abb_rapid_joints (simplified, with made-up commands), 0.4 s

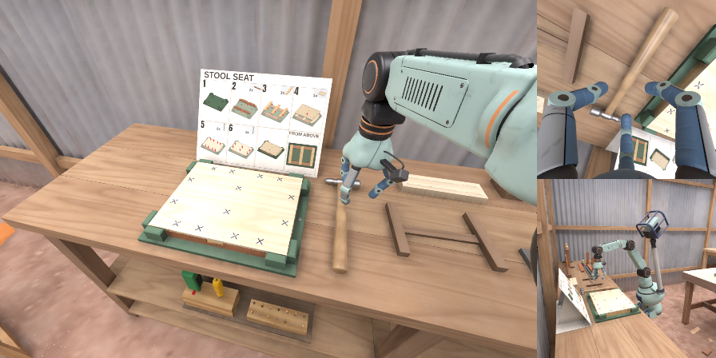R joints -16 15 71 -4 80 -73, 530 128 902, 0 -1 -100, 1 100 -1, 60, tips 0 -38 147, 33 19 147, -33 19 147. Torso joints 25. Base. Head 14 41. Camera 104 230 1276, 73 18 -66, 24 -97 0
MoveAbsJ [-15.8,15.1,71.3,-4.2,80.3,-73.3], v10, fine, tool0;
g_MoveTo 60.3;
Set_thumb [0.0,-38.2,146.8];
Set_index [32.9,19.3,146.7];
Set_middle [-33.1,18.8,146.9];
Set_torso [25.1];
Set_base [0.0,0.0,0.0];
Set_head [13.8,41.2];

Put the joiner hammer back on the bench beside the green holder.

Stop;
